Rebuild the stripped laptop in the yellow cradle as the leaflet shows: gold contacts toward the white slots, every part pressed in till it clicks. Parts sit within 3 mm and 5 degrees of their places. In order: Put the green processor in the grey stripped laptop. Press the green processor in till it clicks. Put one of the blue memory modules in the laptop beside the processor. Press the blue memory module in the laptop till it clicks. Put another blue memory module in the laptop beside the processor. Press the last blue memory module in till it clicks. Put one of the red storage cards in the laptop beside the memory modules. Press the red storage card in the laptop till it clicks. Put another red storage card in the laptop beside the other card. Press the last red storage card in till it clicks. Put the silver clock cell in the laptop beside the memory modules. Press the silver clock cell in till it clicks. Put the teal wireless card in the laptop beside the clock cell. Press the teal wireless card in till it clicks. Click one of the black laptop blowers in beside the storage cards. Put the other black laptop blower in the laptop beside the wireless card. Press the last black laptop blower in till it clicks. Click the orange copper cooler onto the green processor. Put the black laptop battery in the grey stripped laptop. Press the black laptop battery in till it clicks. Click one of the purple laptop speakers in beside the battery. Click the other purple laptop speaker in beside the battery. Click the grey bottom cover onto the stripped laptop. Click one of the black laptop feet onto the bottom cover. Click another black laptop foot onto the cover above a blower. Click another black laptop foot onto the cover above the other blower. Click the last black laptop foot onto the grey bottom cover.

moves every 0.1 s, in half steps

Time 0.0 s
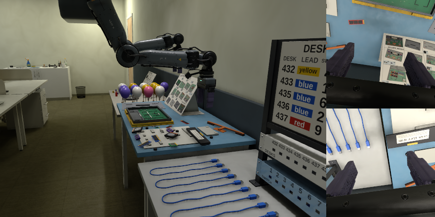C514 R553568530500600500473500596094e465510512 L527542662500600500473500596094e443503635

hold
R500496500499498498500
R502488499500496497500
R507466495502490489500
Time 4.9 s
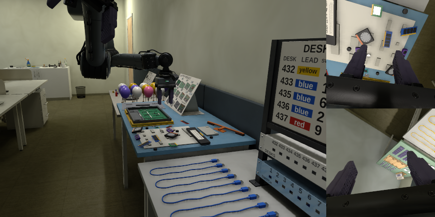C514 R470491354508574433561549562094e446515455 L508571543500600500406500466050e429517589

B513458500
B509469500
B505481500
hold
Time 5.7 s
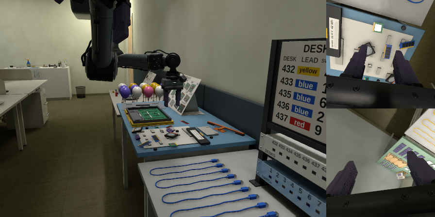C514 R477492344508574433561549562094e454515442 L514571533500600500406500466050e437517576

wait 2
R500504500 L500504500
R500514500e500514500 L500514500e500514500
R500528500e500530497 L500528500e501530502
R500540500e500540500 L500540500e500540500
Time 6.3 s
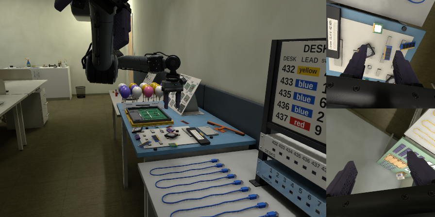C514 R477495344508574433561549562094e454518442 L514574533500600500406500466050e437520576

R500548500e499542506 L500548500e498540497
R500552500e499542508 L500550500e497540495
R500546500e498542504 L500544500e499540498
R500540500e500540500 L500540500e500540500
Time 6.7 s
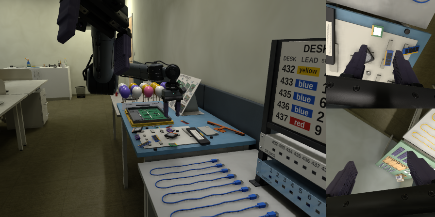C514 R477506344508574433561549562094e454528443 L514585533500600500406500466050e436529575

R500538500e502540499 L500540500e500540500
R500538500e502540499 L500540500e500540500
R500538500e499540498 L500538500e500540500
R500538500e499540498 L500538500e501540502
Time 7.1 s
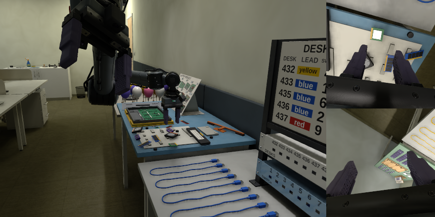C514 R477514344508574433561549562094e454537443 L514593533500600500406500466050e436538575

R500540500e500540500 L501540502e500540500
R500540500e500540500 L501540502e500540500
R500540500e500540500 L500538500e500540500
R500538500e502540499 L499538498e501540502
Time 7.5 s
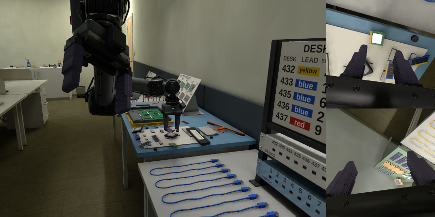C514 R477523344508574433561549562094e454545443 L514602533500600500406500466050e437546575

R500532500e501540494 L500534500e502540503
R500522500e502534489 L500522500e505536507
L500508500e502518503
Le500504500
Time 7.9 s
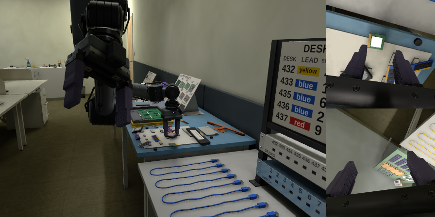C514 R477528344508574433561549562094e454552441 L514607533500600500406500466050e437553576

hold
hold
hold
L504506502
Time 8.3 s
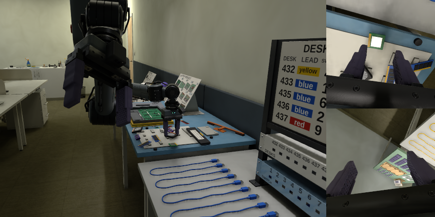C514 R477528344508574433561549562094e454552442 L514607533500600500406500466050e437553576

L508512504497500500500
L512524503494498499500
L512538503
L507542503
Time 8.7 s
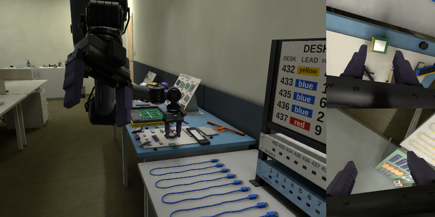C514 R477528344508574433561549562094e454552442 L516612534500600497406499465050e436553572

L501540502
L500536500
L500530497
L502520499
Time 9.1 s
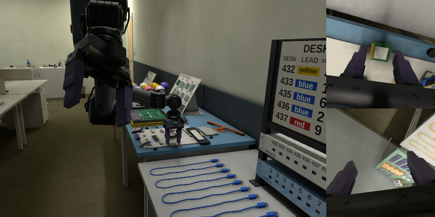C514 R477528344508574433561549562094e454552442 L516620534500600497406499465050e435553568

L500510500
hold
hold
L500500500500500500484
hold
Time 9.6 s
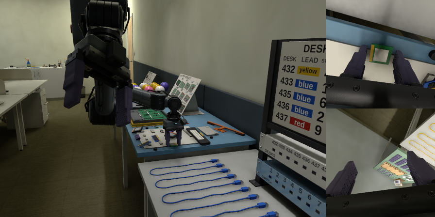C514 R477528344508574433561549562094e454552442 L516622534500600497406499465050e435553567

hold
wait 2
L500502500500500500494
hold
hold
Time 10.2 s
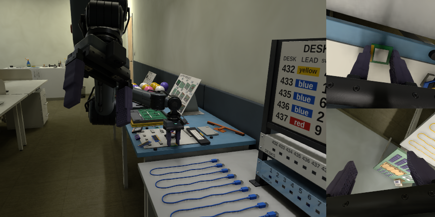C514 R477528344508574433561549562094e454552442 L517622534500600497406499465037e435553567

L497494507
L496482518
L491460543
L488442570503502500500
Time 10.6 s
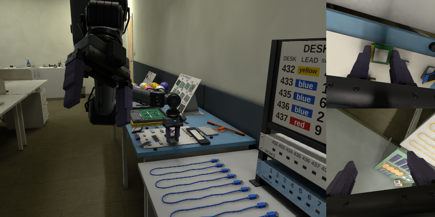C514 R477528344508574433561549562094e454552442 L516617539501600497406500465037e433554571

L483446596
L479460611504502502500
L475480616
L476494615503502500500
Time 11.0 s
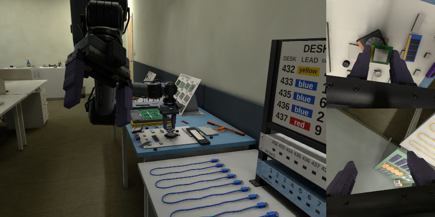C514 R477528344508574433561549562094e454552442 L511608562500600499406500467037e425554583

R500500500 L476500615
L478500617500504500500
L479500618
L478500617503502500500
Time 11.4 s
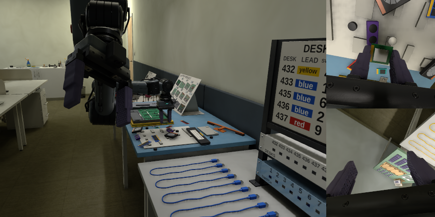C514 R477528344508574433561549562094e454552442 L506608588500600499405500469037e418554582

L478502617503502500500
L478500617
L478500617500502500500
L478500617
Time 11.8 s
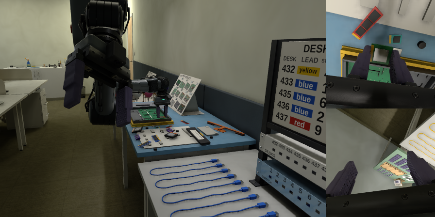C514 R477528344508574433561549562094e454552442 L502608610500600499405500470037e419554580

L478500617503502500500
L478500617503502500500
L478500617500502500500
L478500617500502500500
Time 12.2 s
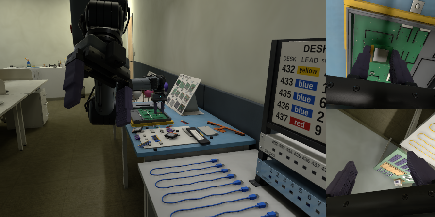C514 R477528344508574433561549562094e454552442 L496608639500600499404500472037e427554583

L480500613
L481500604503502500500
L485510579
L488520553
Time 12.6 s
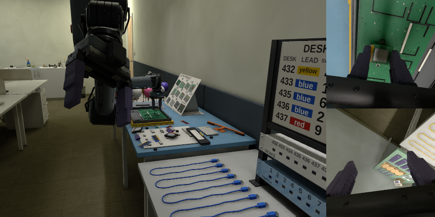C514 R477528344508574433561549562094e454552442 L492609662500600500404500473037e435553592

L494520526
L498514511
L500508503
hold
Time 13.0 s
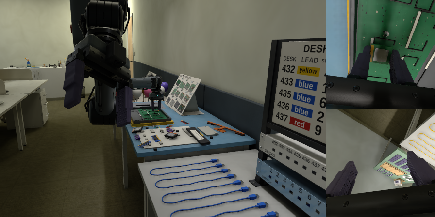C514 R477528344508574433561549562094e454552442 L492612665500600500404500473037e437552594

hold
hold
L499502498
L498506497
L495510496
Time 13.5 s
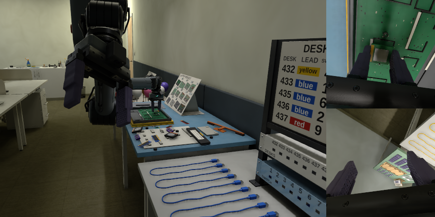C514 R477528344508574433561549562094e454552442 L491613665500600500404500473037e437552593

L495514496
L496514498
L500514500
L500512500
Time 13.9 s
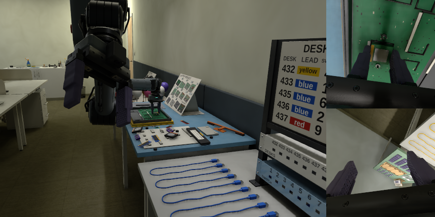C514 R477528344508574433561549562094e454552442 L491616665500600500404500473037e437552593

L500510500
L500508500
L500504500500500500510
L500500500500500500506
hold
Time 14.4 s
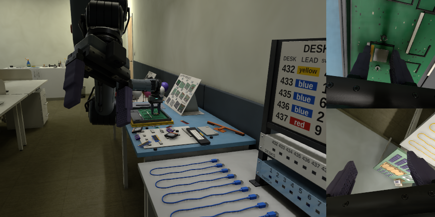C514 R477528344508574433561549562094e454552442 L491618665500600500404500473037e437552592

hold
hold
hold
hold
L500494500
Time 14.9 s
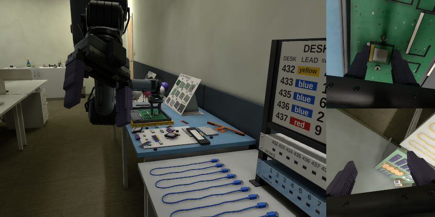C514 R477528344508574433561549562094e454552442 L490618664500600500404500473043e437552592

L500488500
L500490500
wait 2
L500500500500500500464
hold
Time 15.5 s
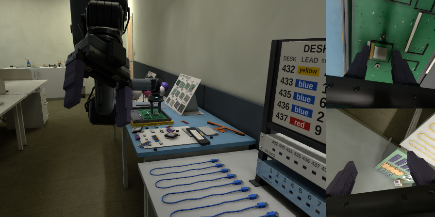C514 R477528344508574433561549562094e454552442 L491616665500600500404500473043e437552593

hold
hold
hold
hold
